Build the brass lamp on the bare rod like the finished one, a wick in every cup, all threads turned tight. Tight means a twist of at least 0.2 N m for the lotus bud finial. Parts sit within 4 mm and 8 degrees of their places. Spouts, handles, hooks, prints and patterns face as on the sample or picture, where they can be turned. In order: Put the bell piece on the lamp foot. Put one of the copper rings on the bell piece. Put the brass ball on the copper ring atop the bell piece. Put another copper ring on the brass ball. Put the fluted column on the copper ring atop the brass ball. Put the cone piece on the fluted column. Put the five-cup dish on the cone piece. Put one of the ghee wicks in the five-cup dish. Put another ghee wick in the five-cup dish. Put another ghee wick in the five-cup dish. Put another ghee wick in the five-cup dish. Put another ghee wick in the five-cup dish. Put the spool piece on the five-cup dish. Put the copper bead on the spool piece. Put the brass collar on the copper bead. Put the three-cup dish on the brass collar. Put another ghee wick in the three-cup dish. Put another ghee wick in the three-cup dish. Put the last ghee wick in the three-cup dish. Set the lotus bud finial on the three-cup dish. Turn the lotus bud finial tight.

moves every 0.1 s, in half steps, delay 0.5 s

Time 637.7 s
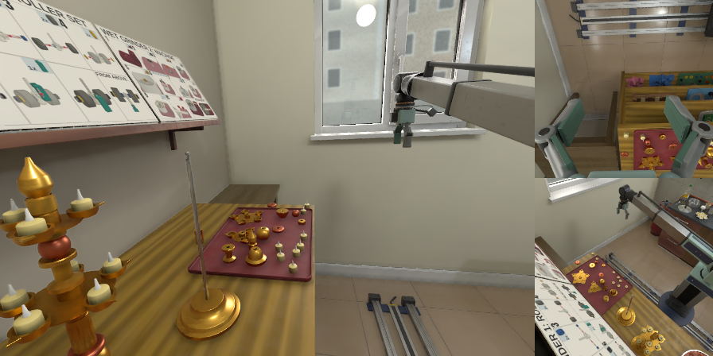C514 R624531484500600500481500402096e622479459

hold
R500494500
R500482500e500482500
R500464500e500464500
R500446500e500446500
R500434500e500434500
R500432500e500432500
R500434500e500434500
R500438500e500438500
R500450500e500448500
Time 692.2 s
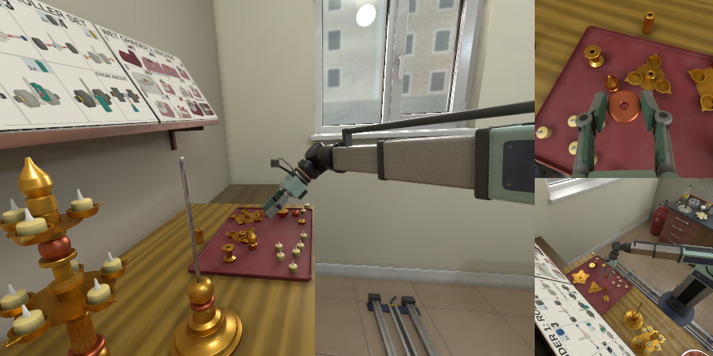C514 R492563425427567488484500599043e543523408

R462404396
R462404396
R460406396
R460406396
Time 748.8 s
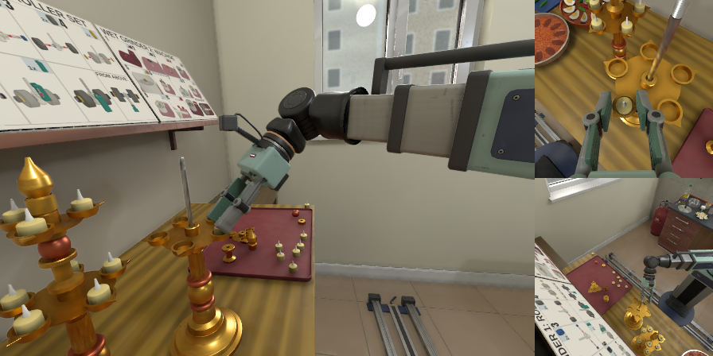C514 R476533342435567463451500587031e530497345

R558574611
R558576613
R561578615
R561578615
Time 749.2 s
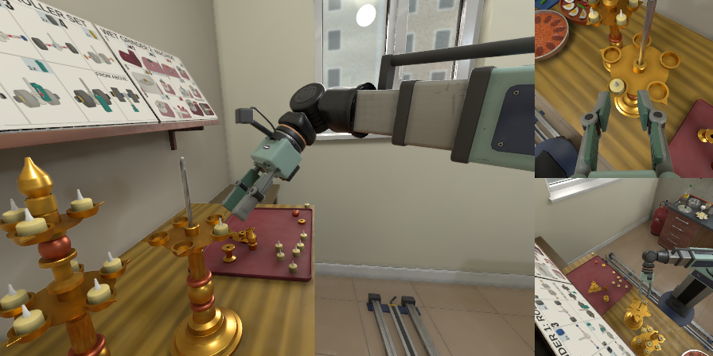C514 R483534352435567463451500587034e536498355

R561578615
R560580613
R558578613
R558578613
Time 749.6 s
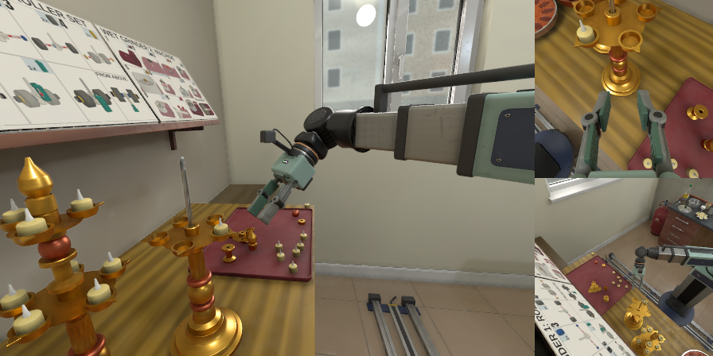C514 R493545370435567463451500587034e543508371

R558576611
R556572606
R550566595
R543558582
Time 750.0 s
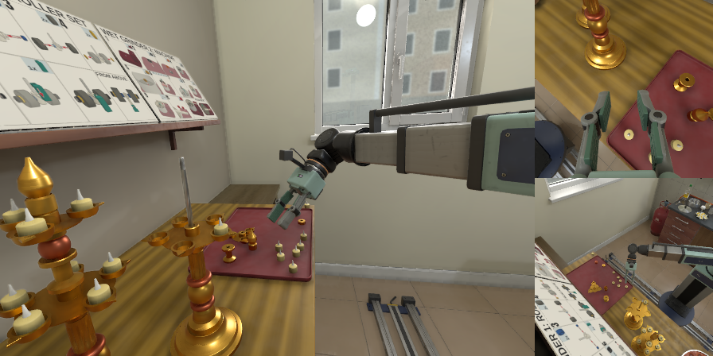C514 R502558388435567463451500587034e550519389

R531546558
R519532537
hold
R504508507
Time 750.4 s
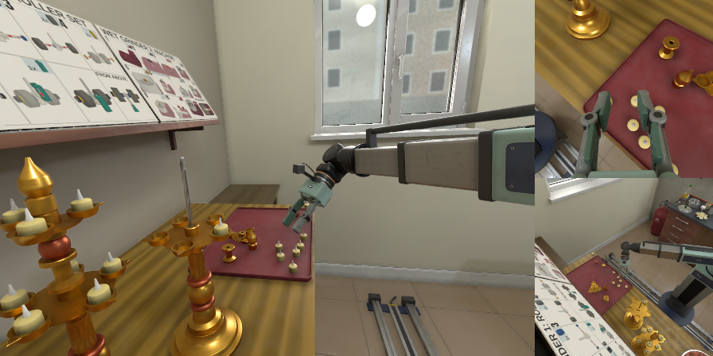C514 R512570406435567463451500587034e557529406

hold
hold
hold
R500508500
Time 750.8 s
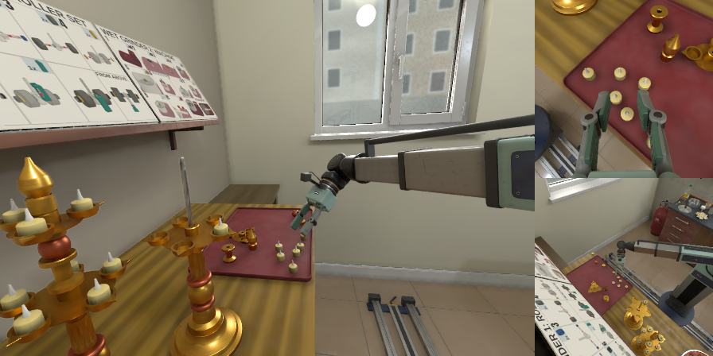C514 R516577416435567463451500587034e560535413

R500518500
R498534500
R498544500
R498546499
R500542498
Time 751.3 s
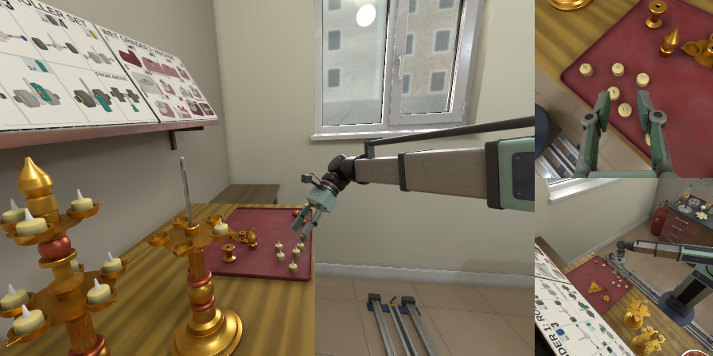C514 R517578416435567463451500587034e560535413

R500530498
R500520500
hold
hold
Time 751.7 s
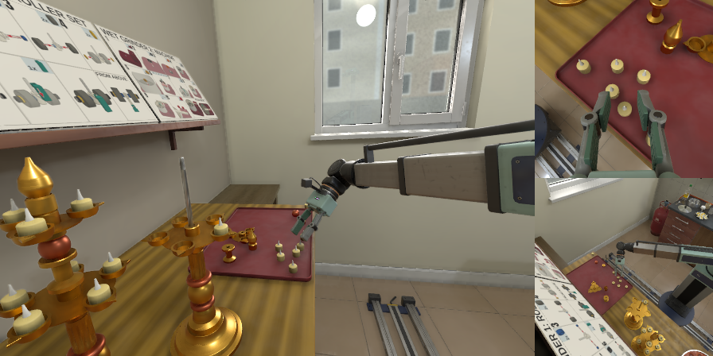C514 R516583416435567463451500587034e560541414

hold
R500500500500500500485
hold
hold
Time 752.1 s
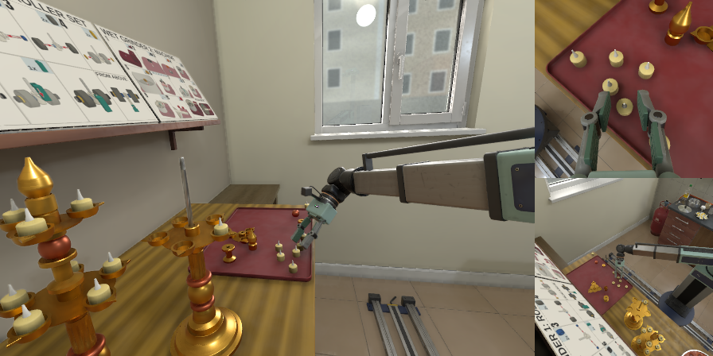C514 R516588416435567463451500587034e560544413

hold
hold
hold
R500492500
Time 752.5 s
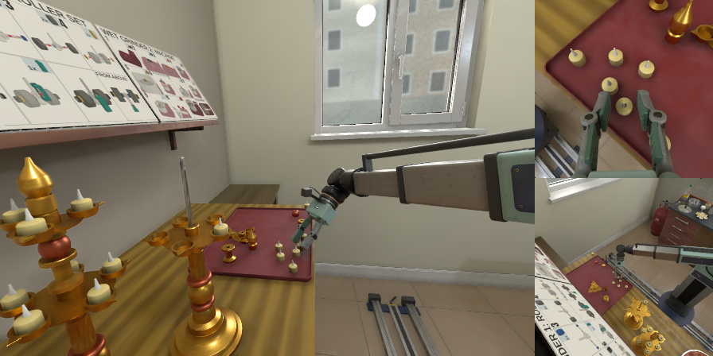C514 R516588416435567463451500587025e560544413

R500480500
R500458498
R494438491
R483422473
R470414454
R457412432
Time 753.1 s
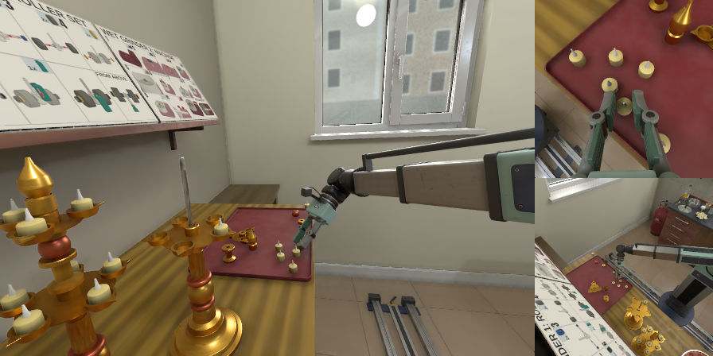C514 R516587416435567463451500587021e560543413

R444416415
R438418404
R435420401
R435420401
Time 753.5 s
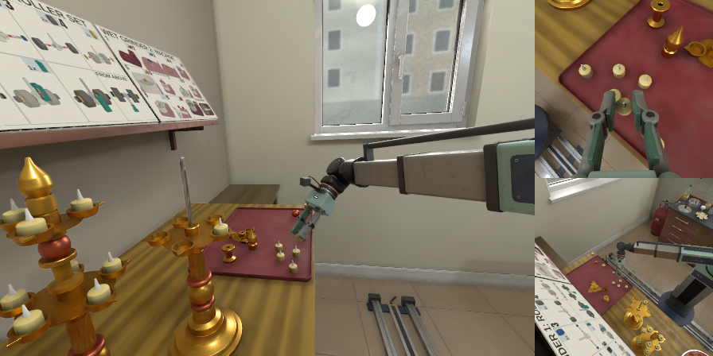C514 R514576413436567463451500587021e558534410

R435420401
R434418399
R432418397
R432418397
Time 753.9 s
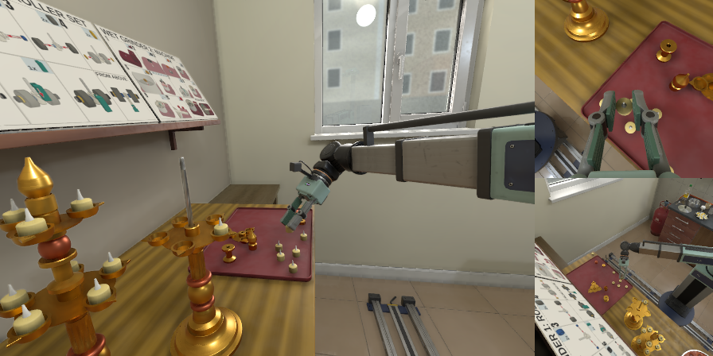C514 R505563398436567464451500587021e551522396

R434420399
R434420399
R435422401
R429428412
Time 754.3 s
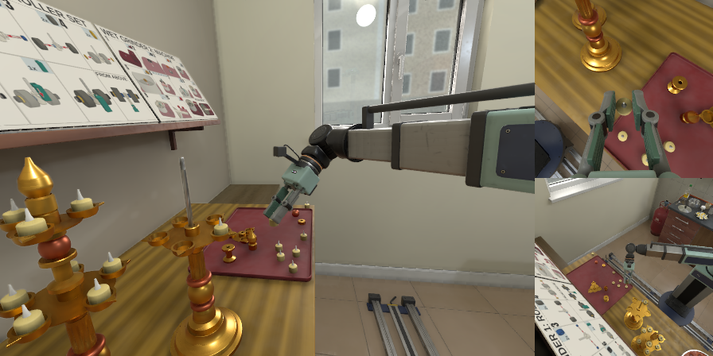C514 R494549382436567464451500587021e542510381

R427440429
R431466455
R441490479
R462508495
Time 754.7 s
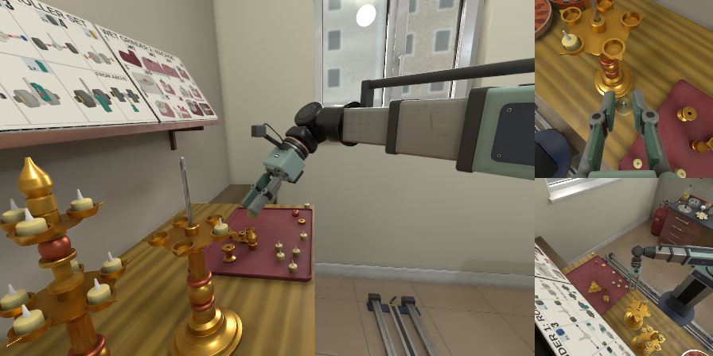C514 R483536366436567464451500587021e534499366

R478514501
R492512500
hold
R500502500
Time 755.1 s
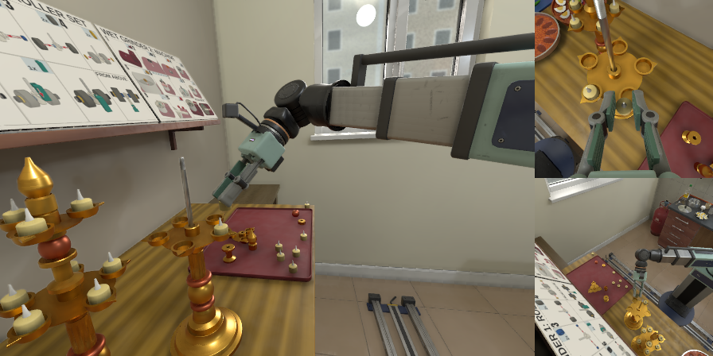C514 R472529356436567464451500587021e525493358

hold
hold
R500504500
R500508500
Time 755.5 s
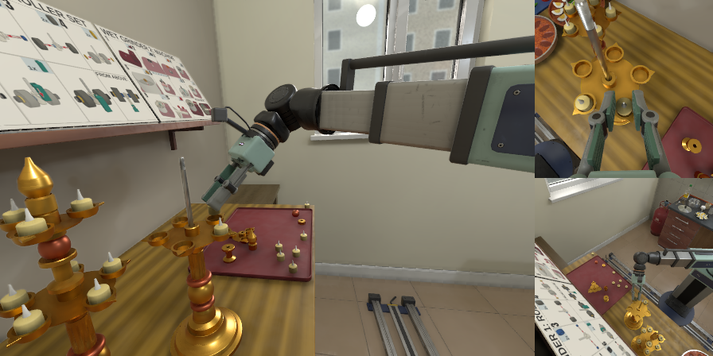C514 R470531356435567463451500587021e523495358

R500516500
R500520500
R500518500
R500514500500500500510
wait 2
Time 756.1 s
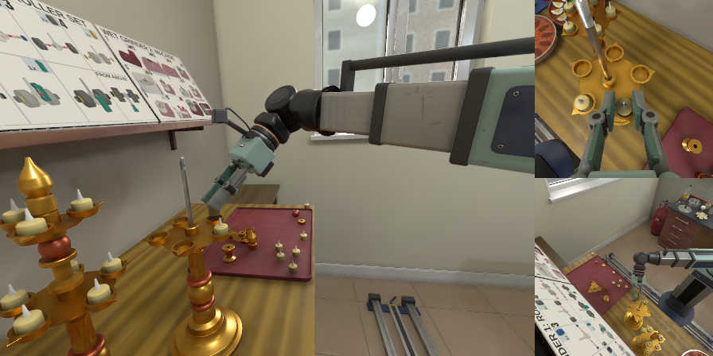C514 R470532356435567463451500587021e523496358

hold
hold
hold
R505492503
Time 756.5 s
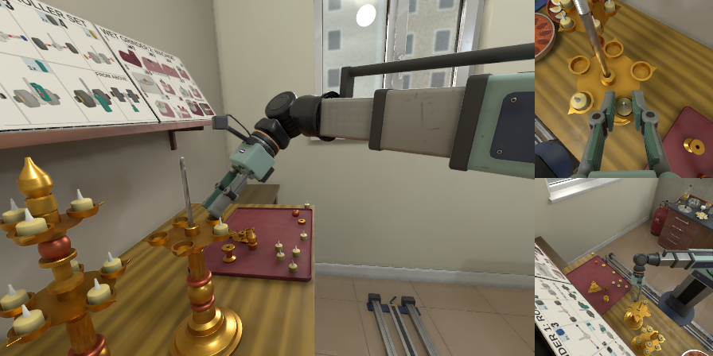C514 R470535356435567463451500587021e523498358

R512486507
R524480515500500500503
R537482524
R548508538
R556540546
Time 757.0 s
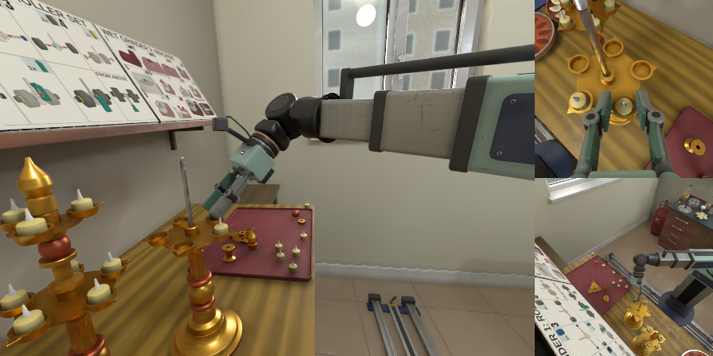C514 R470535356435567463451500587031e523498358

R563572557
R566592560
R569604564
R571610565
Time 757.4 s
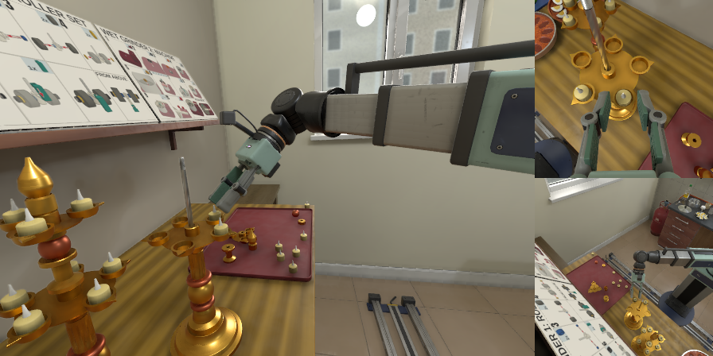C514 R475532360435567463451500587034e527496361

R571612565
R571610563
R571606563
R568598562
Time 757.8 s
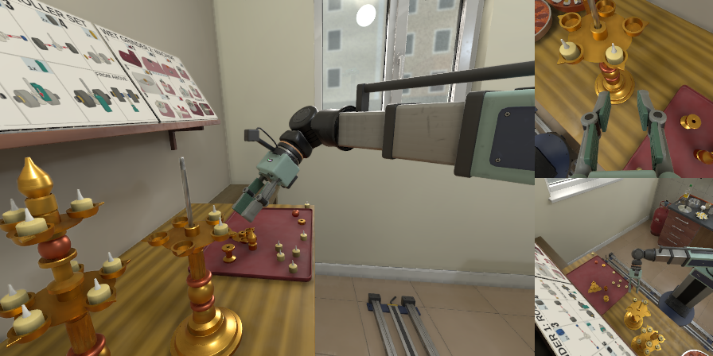C514 R485545369435566463451500587034e536507369

R566584558
R558570552
R542550539
R527534524
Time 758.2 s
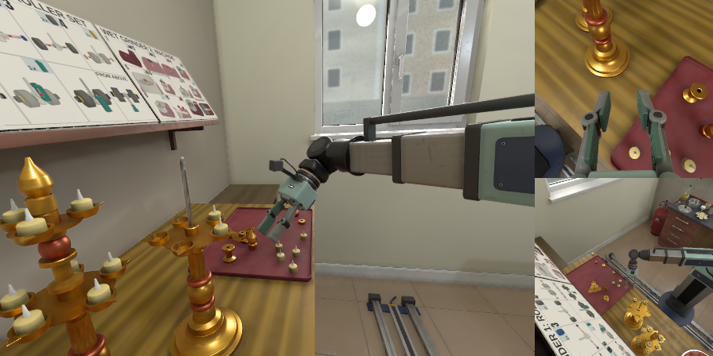C514 R496563380435566463451500587034e545522379

R513518511
hold
hold
hold
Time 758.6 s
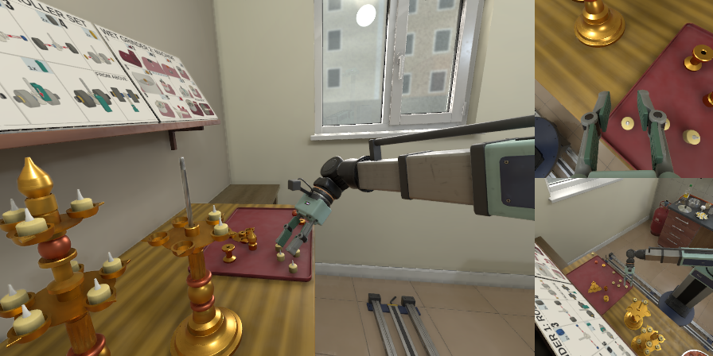C514 R506576389435566463451500587034e553533387

hold
R500508500
R500518500
R500534500
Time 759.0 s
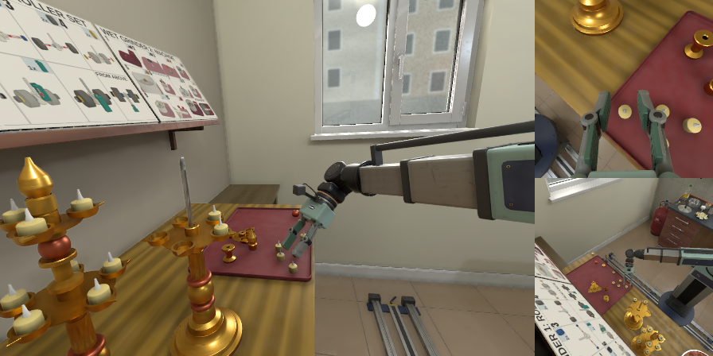C514 R508578390435567463451500587034e554535388

R500544500
R500548502
R500542502
R502530500
R502518500
R500508500
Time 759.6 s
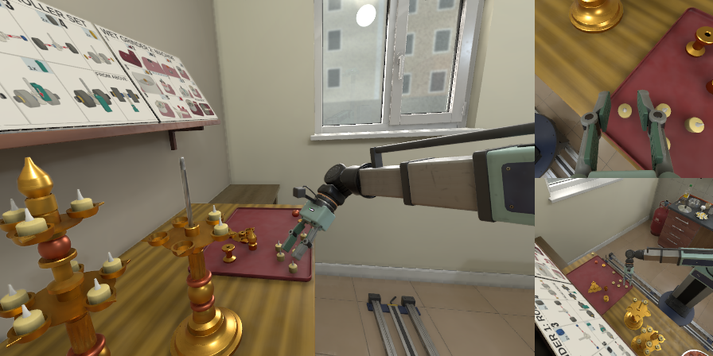C514 R508581390435567463450500587034e554538388

hold
R500502500500500500485
hold
hold
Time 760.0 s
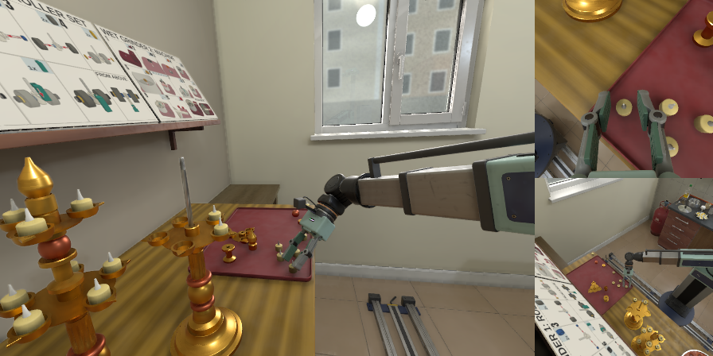C514 R508588390435567463451500587034e554543389

hold
hold
hold
R500492500
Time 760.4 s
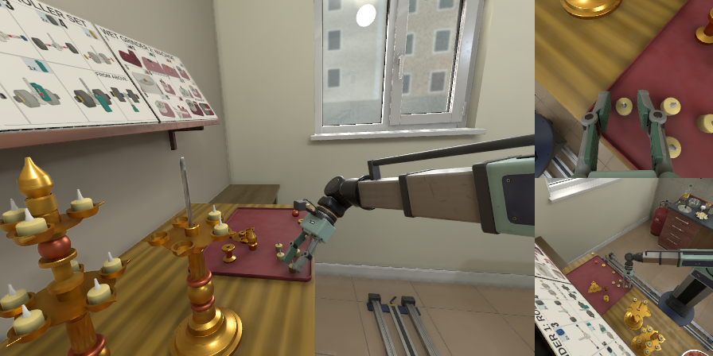C514 R508588390435567463451500587033e554544389

R498482499
R486460495
R472440488
R452420479
R433408469
R417402463
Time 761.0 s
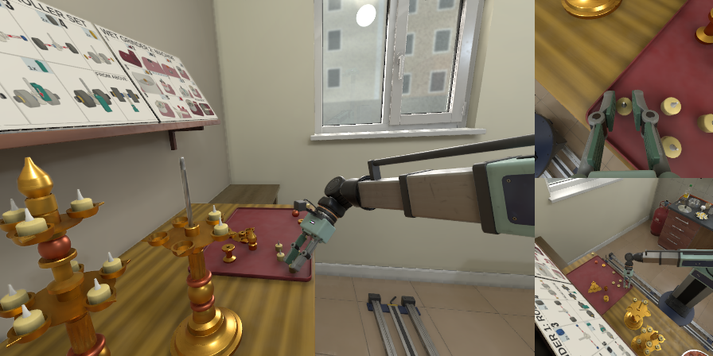C514 R508588390435567463451500587021e554543389

R410400460
R408398459
R408398459
R408398459
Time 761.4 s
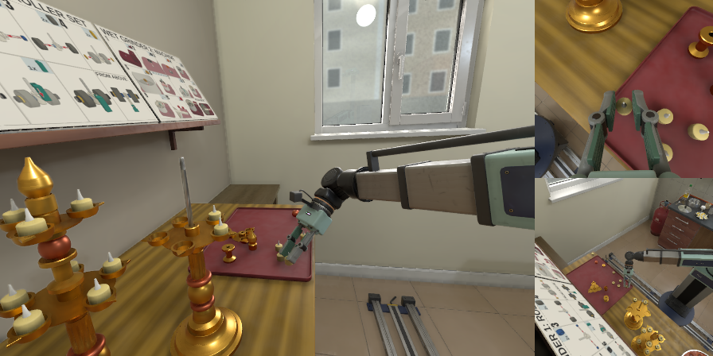C514 R503578388435567463451500587021e548533386

R406398459
R406398459
R406398459
R407400457
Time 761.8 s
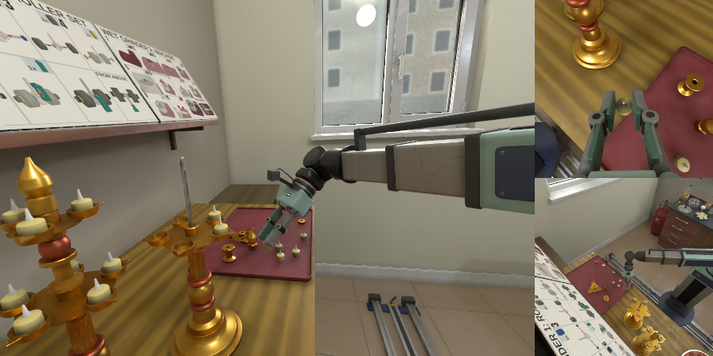C514 R489562382436567463451500587021e536519380

R411406454
R419422439
R433442428
R451474423
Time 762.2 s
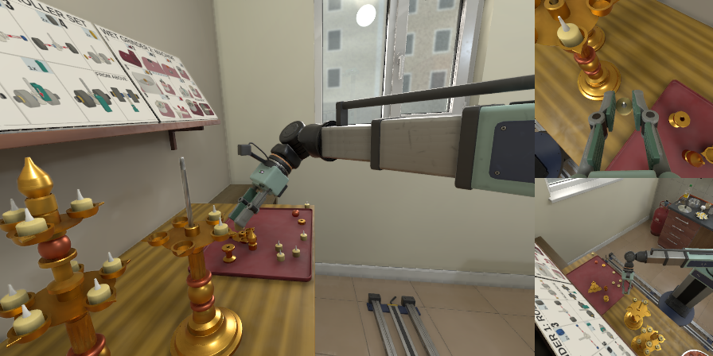C514 R474545375436567463450500587021e523505375

R469498431
R484516452
R491518473
hold
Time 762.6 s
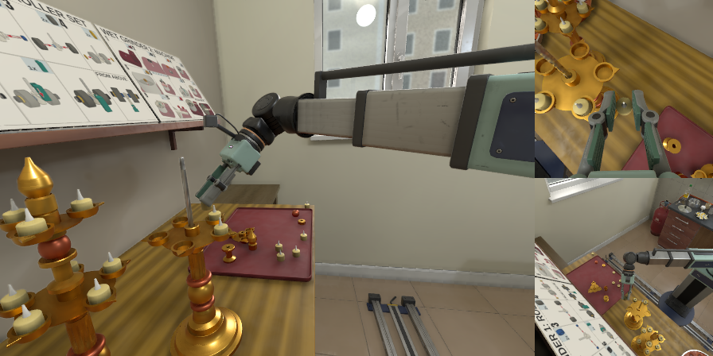C514 R460531367436567463450500587021e511494367

R499506496
hold
hold
hold
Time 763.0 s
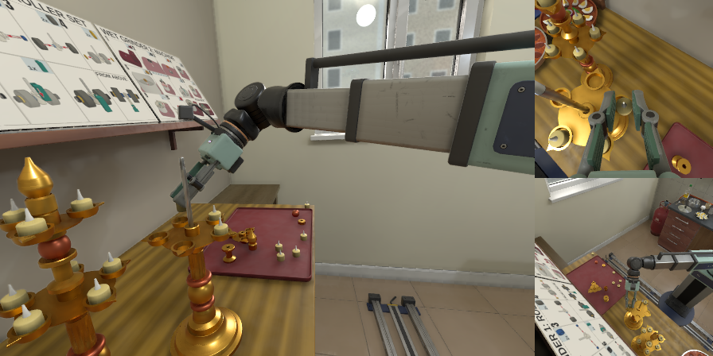C514 R454530356435567463451500587021e509494359

R500504500
R500508500
R498516500
R498520500
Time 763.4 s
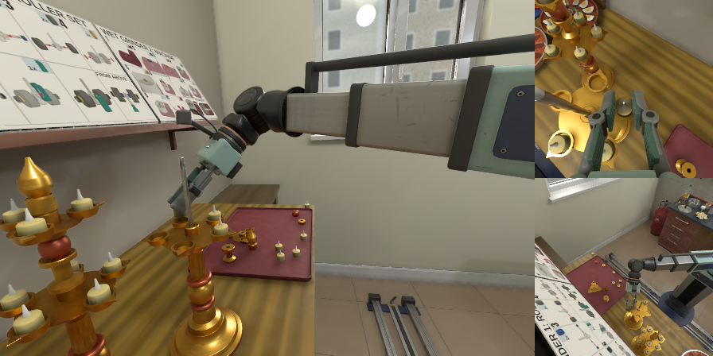C514 R454531356435567463451500587021e509495359

R500518500
R500514500500500500510
hold
hold
hold
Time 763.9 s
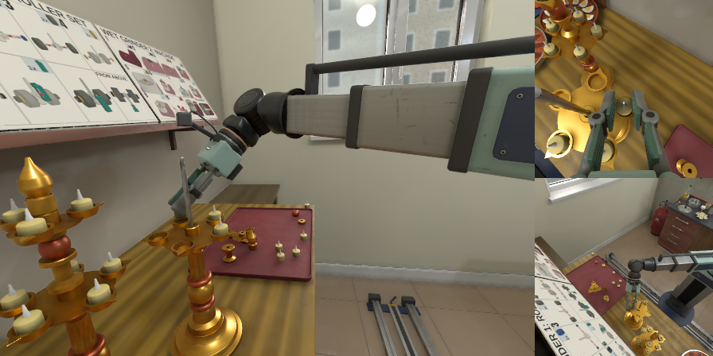C514 R454533356435567463451500587021e509497359

hold
hold
R505494503
R512484507
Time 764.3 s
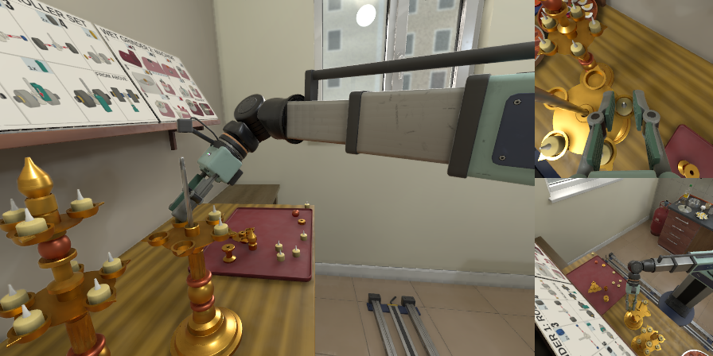C514 R454535356435567463451500587031e509498359

R523472519
R535464533500502500503
R549468558
R561478580500504500500
R568500595500506500500
R574520599500506500500
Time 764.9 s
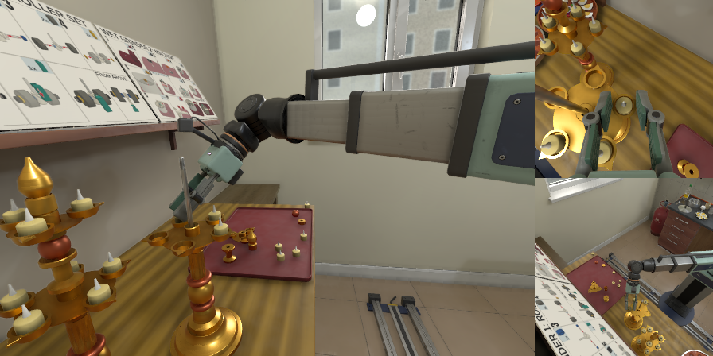C514 R455533356435567463451500587031e510496360

R577542597500506500500
R580556594500508498500
R581568589500508498500
R583572587500508498500
